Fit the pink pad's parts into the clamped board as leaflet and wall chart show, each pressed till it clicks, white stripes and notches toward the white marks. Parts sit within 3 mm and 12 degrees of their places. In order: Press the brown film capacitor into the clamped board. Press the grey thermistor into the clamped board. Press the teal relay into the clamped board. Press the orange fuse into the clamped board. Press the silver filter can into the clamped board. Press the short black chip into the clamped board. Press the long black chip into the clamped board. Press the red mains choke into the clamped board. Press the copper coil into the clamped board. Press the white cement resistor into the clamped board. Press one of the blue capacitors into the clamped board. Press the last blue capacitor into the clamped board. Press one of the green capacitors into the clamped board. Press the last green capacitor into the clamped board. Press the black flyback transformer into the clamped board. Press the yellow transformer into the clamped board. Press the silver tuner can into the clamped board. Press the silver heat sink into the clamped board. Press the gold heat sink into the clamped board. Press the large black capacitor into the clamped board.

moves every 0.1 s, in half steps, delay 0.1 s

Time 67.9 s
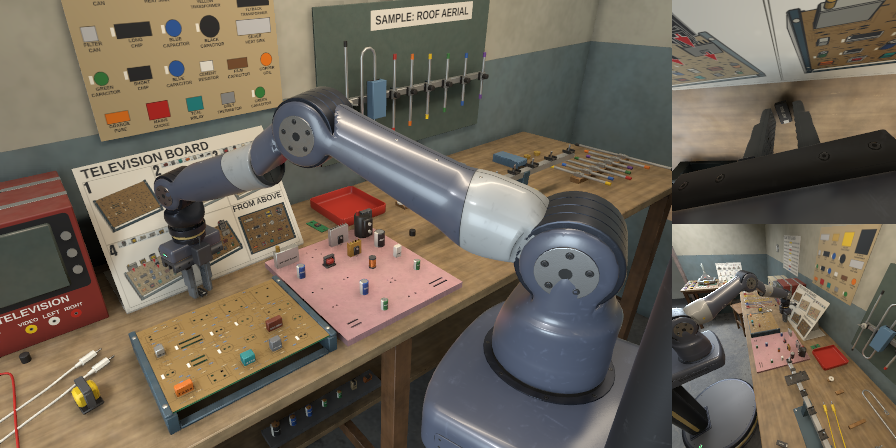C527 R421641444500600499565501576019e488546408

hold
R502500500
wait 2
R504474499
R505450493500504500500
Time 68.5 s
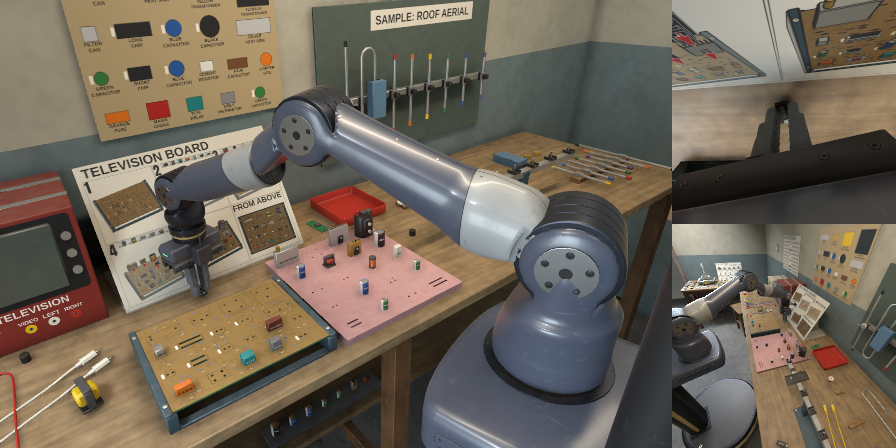C527 R421641444500600499565501576013e488545408

R508444473500516500500
R514456454500528498500
R515468449500536500500
R514482454500538500500
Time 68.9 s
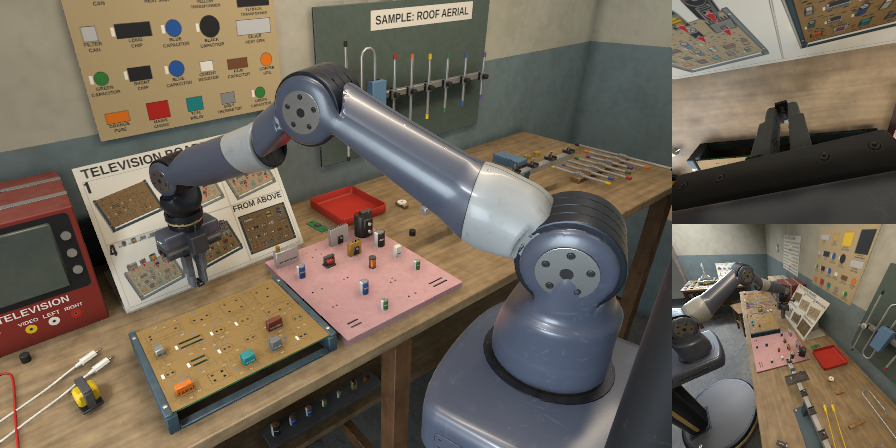C527 R423630437500600500575500566013e491533403

R513490458500536500500
R511494460500536500500
R510494463498536500500
R510494465498538500500
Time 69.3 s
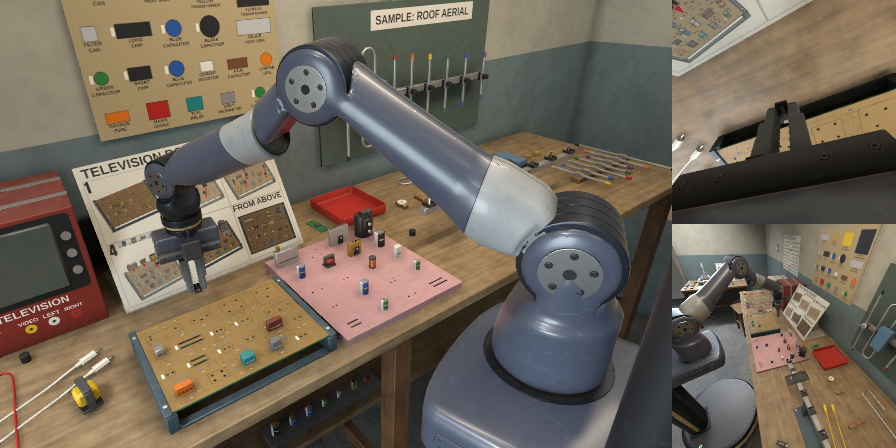C527 R425629428500600500591500542013e492527398

R511494467500538500500
R511496467500536500500
R511496467500536500500
R511496469500536500500
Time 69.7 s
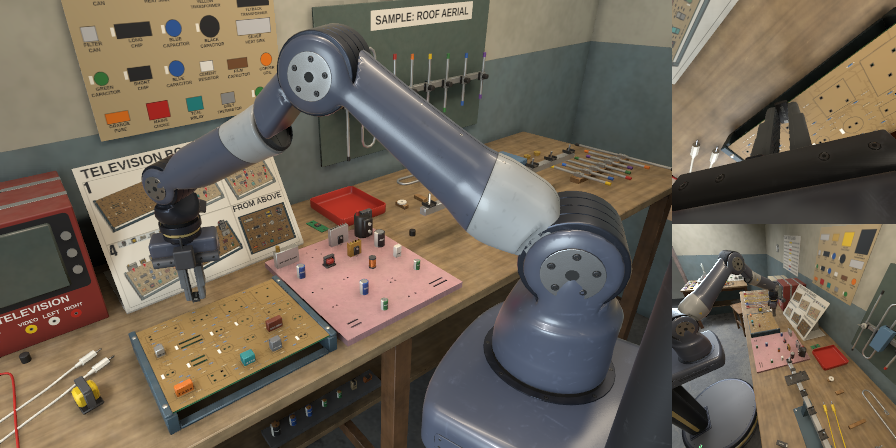C527 R427628421500600500599500514013e493524394

R511496469500536500500
R511496467498538500500
R511496467498538500500
R509494469500536500500
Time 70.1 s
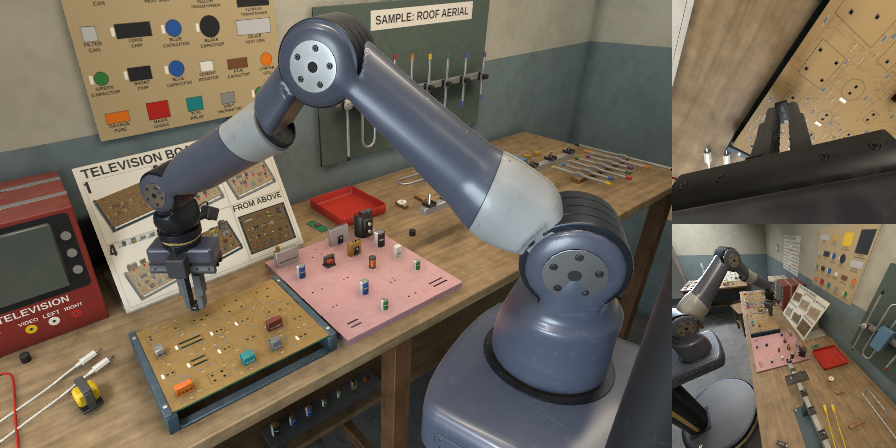C527 R429628414500600499599500486013e494520391

R511496467500536500500
R511496467500536500500
R511496467500536500500
R511496467500536500500
